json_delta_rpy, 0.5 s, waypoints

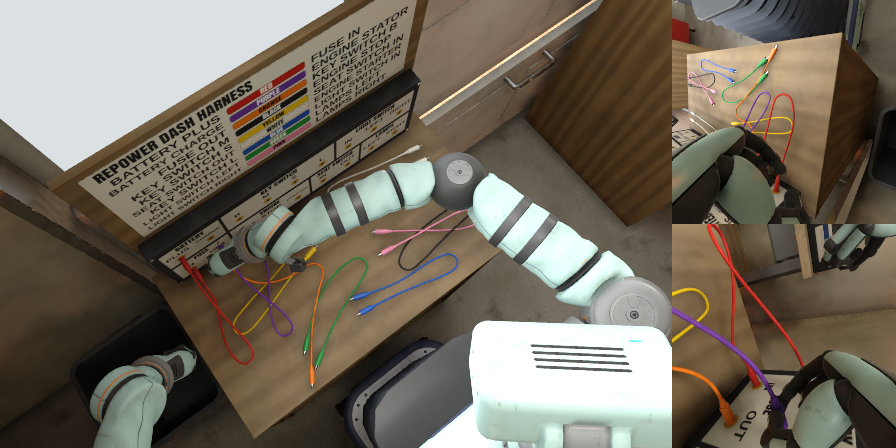R 571 182 116, 53 -1 -85, 1 100 0, 3, tips 15 26 91, 16 44 92, 5 38 52. L 465 358 166, 57 30 -76, 22 84 50, 10, tips 15 -23 90, 15 -56 91, 5 -36 62. Base. Camera 242 160 1075, 25 -18 -95, -60 -80 0

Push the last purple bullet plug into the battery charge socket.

{"right": {"position": {"x": 4.3, "y": 4.3, "z": 6.8}, "rotation": {"roll": -0.1, "pitch": 0.1, "yaw": 0.8}, "grip": 0.00, "thumb": {"thumb_x": 1.3, "thumb_y": 9.3, "thumb_z": -4.1}, "index": {"index_x": 2.2, "index_y": -7.9, "index_z": -5.1}, "middle": {"middle_x": 0.0, "middle_y": -0.9, "middle_z": 0.9}}, "left": {"position": {"x": -0.1, "y": 0.7, "z": -0.1}, "grip": 0.12, "thumb": {"thumb_x": 0.0, "thumb_y": -0.8, "thumb_z": -0.2}, "index": {"index_x": 0.0, "index_y": 0.1, "index_z": 0.0}, "middle": {"middle_x": 0.0, "middle_y": 0.0, "middle_z": 0.1}}, "base": {"forward": 0.3, "left": -0.3, "turn_left": 0.0}}
